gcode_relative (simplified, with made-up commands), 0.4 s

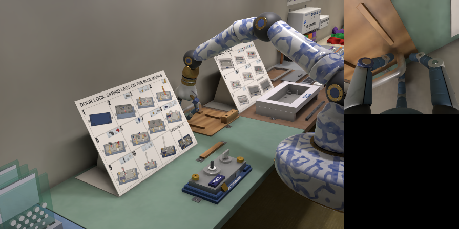R 665 -226 861, 21 -4 -98, 93 30 19, 39, tips 0 -28 147, 24 14 147, -24 14 147. Base. Camera 68 1091 1426, 41 -84 -36, -90 -43 -2

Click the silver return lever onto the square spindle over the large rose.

G91 G1 X0.0 Y0.0 Z0.0 A0.0 B0.0 C0.0 S25.0
M100 (thumb) 0.0 7.8 0.4
M100 (index) -6.6 -4.0 -0.4
M100 (middle) 7.2 -4.6 -0.4
